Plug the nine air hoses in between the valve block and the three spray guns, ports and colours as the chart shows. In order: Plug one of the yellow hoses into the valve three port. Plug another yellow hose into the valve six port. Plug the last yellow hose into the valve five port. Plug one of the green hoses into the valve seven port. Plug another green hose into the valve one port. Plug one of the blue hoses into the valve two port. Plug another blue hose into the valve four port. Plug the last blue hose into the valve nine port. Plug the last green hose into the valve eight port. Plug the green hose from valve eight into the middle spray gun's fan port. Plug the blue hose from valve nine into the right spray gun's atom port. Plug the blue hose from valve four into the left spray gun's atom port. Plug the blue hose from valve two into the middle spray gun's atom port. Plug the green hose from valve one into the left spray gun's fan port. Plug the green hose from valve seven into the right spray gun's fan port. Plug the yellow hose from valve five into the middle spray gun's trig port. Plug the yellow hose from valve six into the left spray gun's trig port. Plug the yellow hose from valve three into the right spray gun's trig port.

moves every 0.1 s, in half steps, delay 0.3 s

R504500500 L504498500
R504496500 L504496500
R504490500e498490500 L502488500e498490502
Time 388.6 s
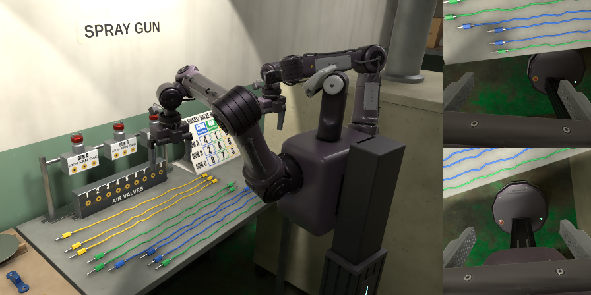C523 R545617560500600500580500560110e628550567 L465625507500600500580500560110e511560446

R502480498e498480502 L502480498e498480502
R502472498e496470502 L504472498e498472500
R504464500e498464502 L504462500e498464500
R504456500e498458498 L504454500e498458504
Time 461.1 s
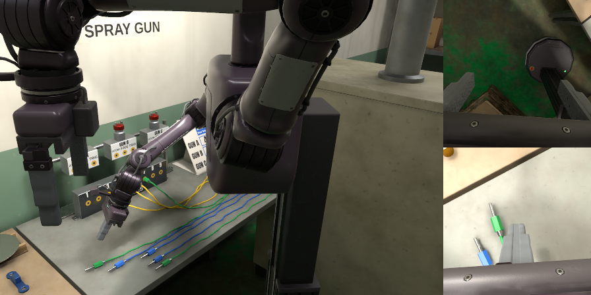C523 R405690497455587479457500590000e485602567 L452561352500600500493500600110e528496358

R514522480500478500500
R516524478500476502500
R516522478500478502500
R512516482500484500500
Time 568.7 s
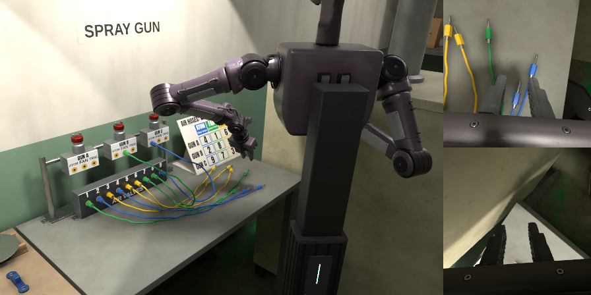C523 R621658625491589544495544410029e657621516 L535669619529587541583499444028e457586546

L508572498502504500500
L502554498
L500536500
L502518498
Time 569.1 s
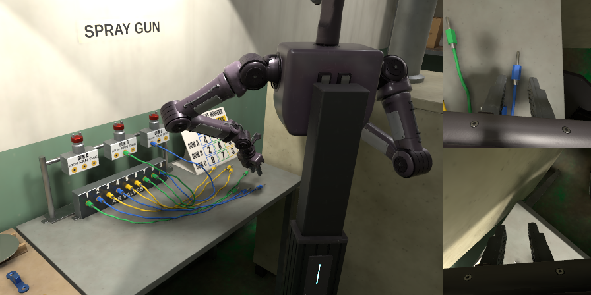C523 R621658625491589544495544410029e657621516 L546689617536587535570499429028e465601548

L500504498
hold
hold
L506510502
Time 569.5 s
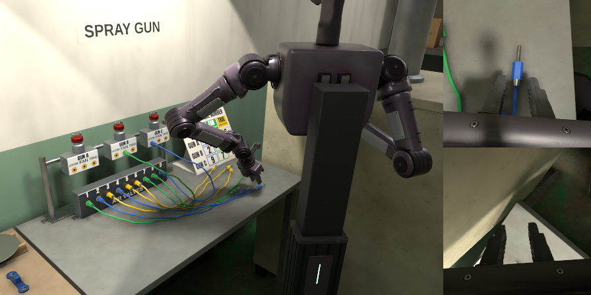C523 R621658625491589544495544410029e657621516 L546698617536586535570500428028e468605547

L510522508500500502500
L516530512
L516534514
L514530512
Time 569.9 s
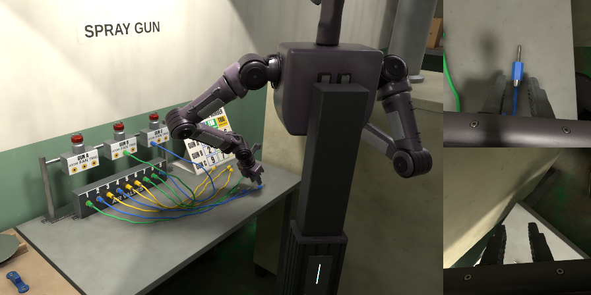C523 R621658625491589544495544410029e657621516 L546700618536586535570500429028e468606548

L510522508
L506512502
hold
hold
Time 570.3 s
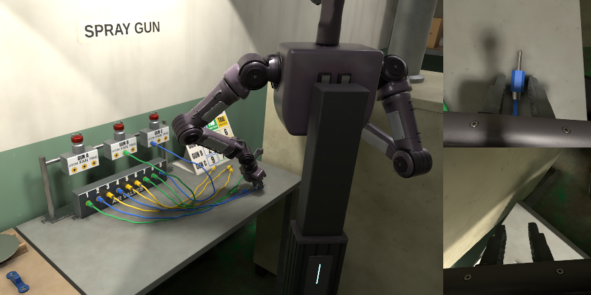C523 R621658625491589544495544410029e657621516 L549706621536587535570500429028e473611550

L502498498498502500472
hold
L502498500500500500500
hold
hold
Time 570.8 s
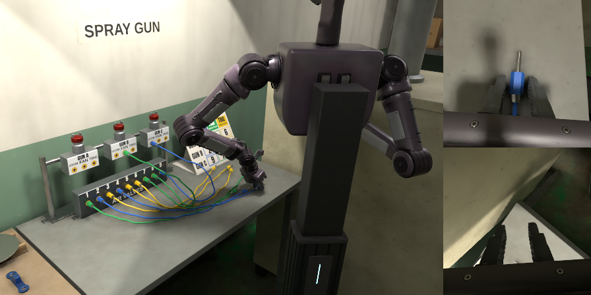C523 R621658625491589544495544410029e657621516 L550708621536587534569500428028e475612550

L500498498
hold
hold
hold
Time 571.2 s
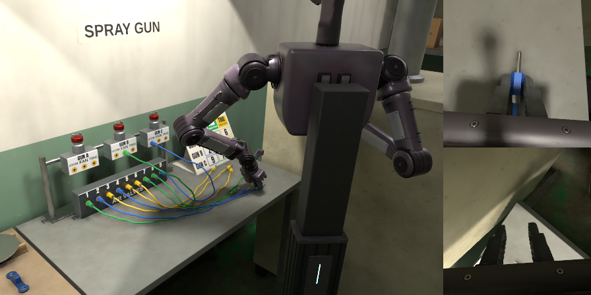C523 R621658625491589544495544410029e657621516 L550708621536587534569500428017e475612551

L498482496
L496462494
L494440490
L490422486e464456496
L484406484500498500500e456444496
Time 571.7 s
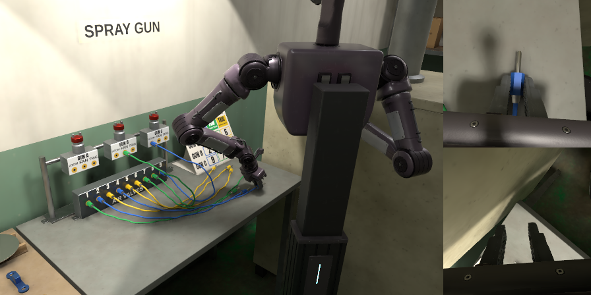C523 R621658625491589544495544410029e657621516 L550705621536587534570500428016e474611550

L478400486500496500500
L462402492500492500500
L444410499500486500500
L426422503500480500500
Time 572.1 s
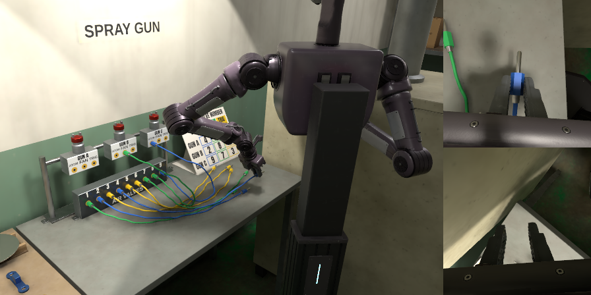C523 R621658625491589544495544410029e657621516 L546687618535587535570500429016e466602549

L414434507500476500500
L408440511500476500500
L406442513500474500500
L406442513500472500500
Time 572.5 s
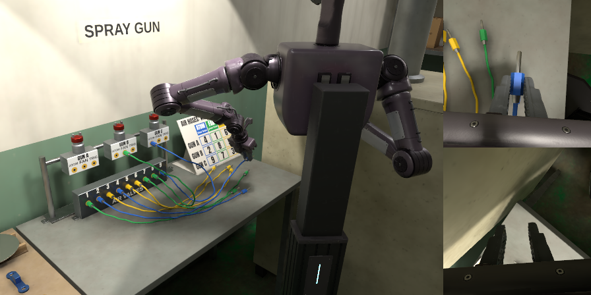C523 R621658625491589544495544410029e657621516 L533668618531587539579500438016e456584546

L406442511500474500500
L406442509500474500500
L404444505500472500500
L402450497502472502500
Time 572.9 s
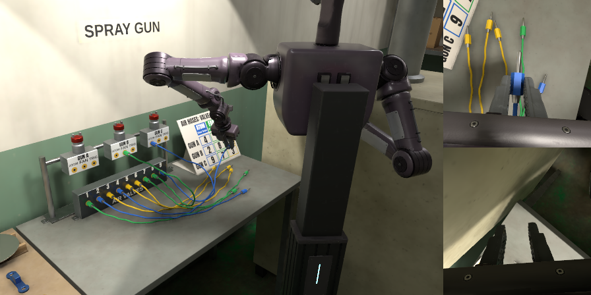C523 R621658625491589544495544410029e657621516 L514657621523587544588500453016e452558544

L400456485502472502500
L402464469500470500500
L404472455500470500500
L407482441500472500500
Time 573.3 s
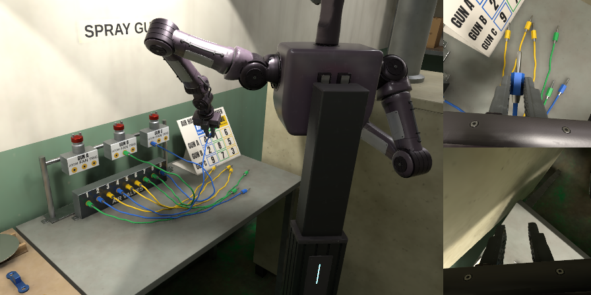C523 R621658625491589544495544410029e657621516 L493645622514587548596500472016e456533540

L413490433500474500500
L417494427500474502500
L419498423500474502500
L419498423500474500500
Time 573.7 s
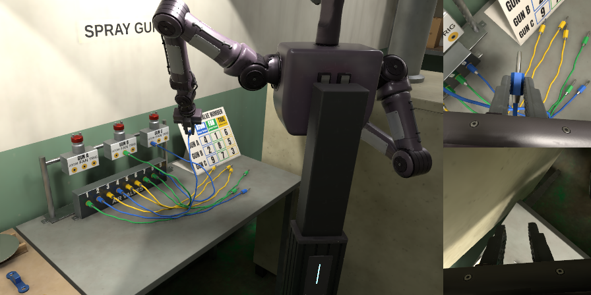C523 R621658625491589544495544410029e657621516 L468639612502587550600499497016e464518533

L421500423500474500500
L419498423500474500500
L419498421500474500500
L419498421498474502500
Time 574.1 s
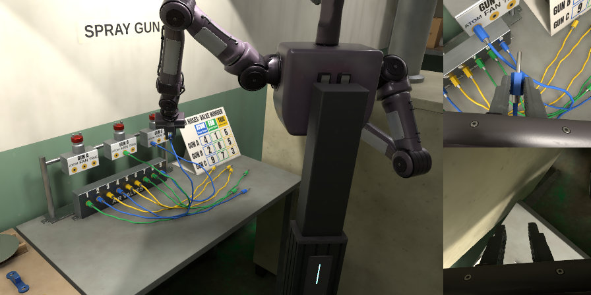C523 R621658625491589544495544410029e656621516 L450639595492587549599500517016e470512528

L421500423498474502500
L419498423500474500500
L419498423500474500500
L421498421500474502500e492514492
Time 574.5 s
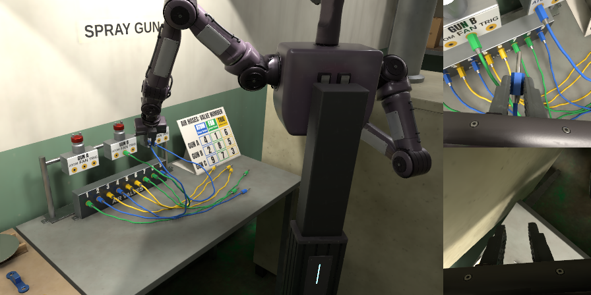C523 R621658625491589544495544410029e656621516 L431639579482587546593500536016e472511524

L421498421500474502500
L421498421500474500500
L419498423500474500500
L421500423500474500500
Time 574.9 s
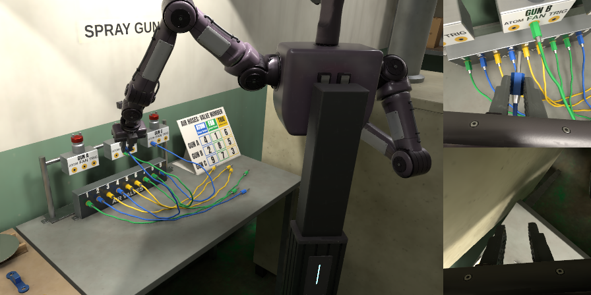C523 R621658625491589544495544410029e656621516 L413639562473587542585500553016e471514521

L421504427498474502500
L430522447498480502500
L442540469500486502500
L458552492500490500500
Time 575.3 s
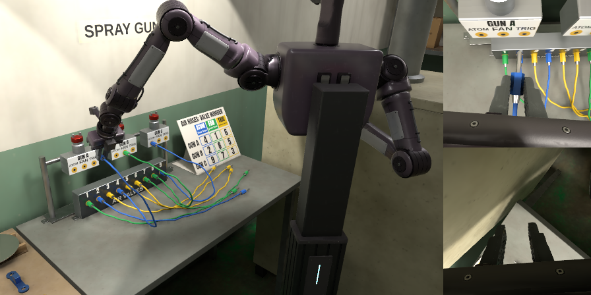C523 R621658624491589544495544410029e656621516 L395639545466587536572499569016e469519518

L472554508
L484544512
L492530510
L498514504500500502500
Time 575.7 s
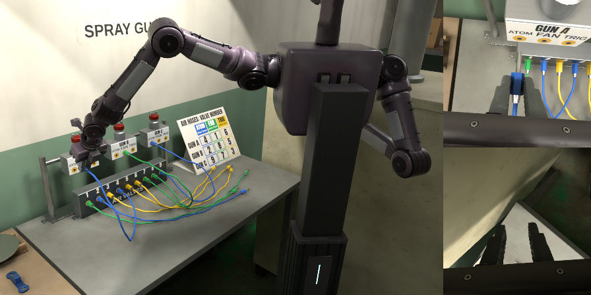C523 R621658624491589544495544410029e656621516 L384647539463587533566500575016e463531518

hold
hold
L502498500
hold
